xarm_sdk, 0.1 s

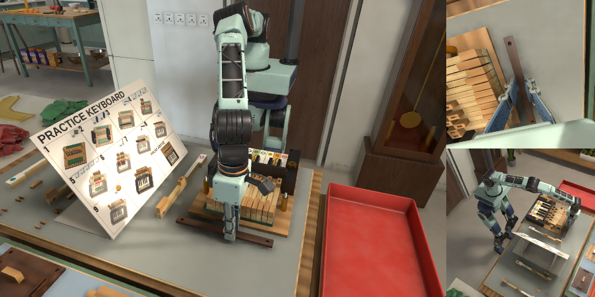R 691 146 43, 0 1 -100, 100 4 1, 19. Base. Camera 1150 294 579, -79 -30 -54, -35 94 0
arm.set_servo_cartesian([691.4, 145.8, 43.4, 179.7, -0.5, 92.3])
arm.set_gripper_position(115)
base.move(0.0, 0.0, 0.0)

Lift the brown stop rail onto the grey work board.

arm.set_servo_cartesian([691.5, 145.8, 40.5, 179.7, -0.5, 92.2])
arm.set_gripper_position(51)
base.move(0.0, -0.1, 0.0)
